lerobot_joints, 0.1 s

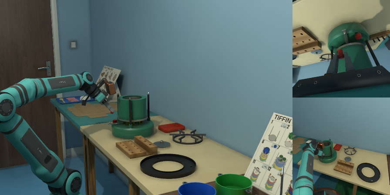R joints -17 -42 134 -30 58 49, 375 -4 168, 60 -26 -76, 39 92 0, 19. Camera -799 -1504 614, 68 71 -20, 72 -70 -2
{"j1.pos": -16.7, "j2.pos": -41.6, "j3.pos": 134.0, "j4.pos": -29.7, "j5.pos": 57.9, "j6.pos": 49.1, "grip.pos": 17}

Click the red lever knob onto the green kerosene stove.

{"j1.pos": -23.5, "j2.pos": -40.3, "j3.pos": 136.7, "j4.pos": -33.6, "j5.pos": 58.0, "j6.pos": 58.0, "grip.pos": 0}
